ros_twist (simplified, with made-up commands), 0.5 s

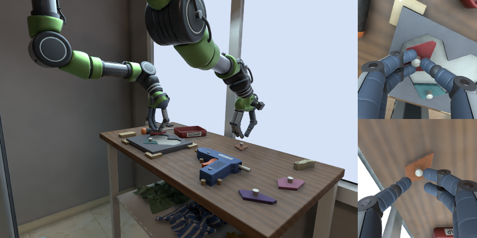R 636 -102 59, -3 1 -100, -98 21 3, 17, tips 0 -17 145, 12 16 146, -12 16 146. L 432 176 54, -1 2 -100, 31 -95 -2, 4, tips 0 12 145, 12 -9 147, -12 -9 147. Base. Camera -35 -545 261, 62 76 -19, 78 -63 1

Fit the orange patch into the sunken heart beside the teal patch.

right_twist: {linear: {x: -0.001, y: 0.002, z: -0.035}, angular: {x: 0.00, y: 0.00, z: 0.00}}
right_gripper: {position: 0.017}
right_thumb: {thumb_x: 0.000, thumb_y: 0.000, thumb_z: 0.000}
right_index: {index_x: 0.000, index_y: 0.000, index_z: 0.000}
right_middle: {middle_x: 0.000, middle_y: 0.000, middle_z: 0.000}
left_twist: {linear: {x: -0.001, y: 0.000, z: -0.006}, angular: {x: 0.03, y: 0.03, z: 0.11}}
left_gripper: {position: 0.000}
left_thumb: {thumb_x: 0.000, thumb_y: 0.000, thumb_z: 0.000}
left_index: {index_x: 0.000, index_y: 0.000, index_z: 0.000}
left_middle: {middle_x: 0.000, middle_y: 0.000, middle_z: 0.000}
cmd_vel: {linear: {x: 0.000, y: 0.000}, angular: {z: 0.000}}
